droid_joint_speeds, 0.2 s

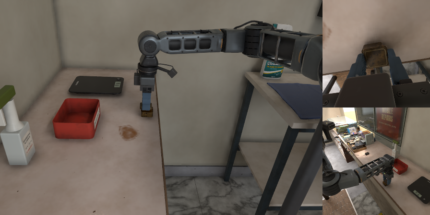R joints 92 83 -94 97 82 -86 5, 689 -406 44, 1 0 -100, 0 -100 0, 44. Torso joints 230. Camera 706 400 488, -8 -87 -49, -100 6 6

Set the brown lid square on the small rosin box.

[0.04, -0.02, -0.01, 0.08, -0.02, 0.00, 0.05, 0.62, 0.000]
